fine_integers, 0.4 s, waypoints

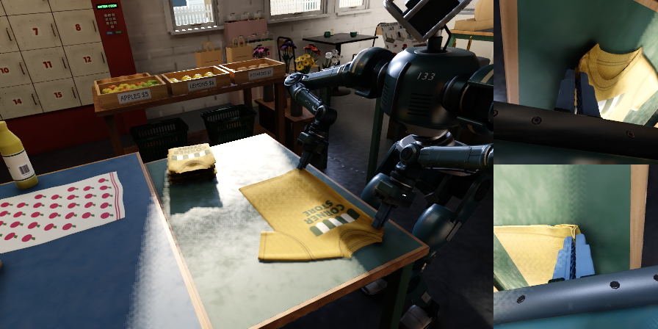R 361 -201 27, 49 0 -87, -87 1 -49, 3. L 367 184 24, 49 0 -87, 87 0 49, 5. Base. Camera 966 688 618, -35 -81 -47, -90 43 -7
36111,-20141,2672,-19271,19461,-5047,346,36744,18361,2427,19349,19390,5021,501,0,0,0

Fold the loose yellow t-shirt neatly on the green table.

35388,-20183,2141,-19198,19372,-5179,39,35893,18369,1866,19224,19243,5201,649,-8,8,0
